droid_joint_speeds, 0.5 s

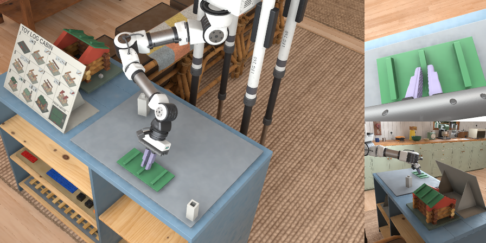R joints 44 83 -102 116 -131 75 80, 762 109 37, 49 1 -87, 0 -100 -1, 12. Torso joints 651. Base. Camera 1571 875 1360, -57 -43 -70, -64 77 5

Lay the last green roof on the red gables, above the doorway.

[0.01, 0.05, 0.07, 0.03, 0.07, 0.04, -0.01, 1.00, 0.000, 0.000, 0.000, 0.000]
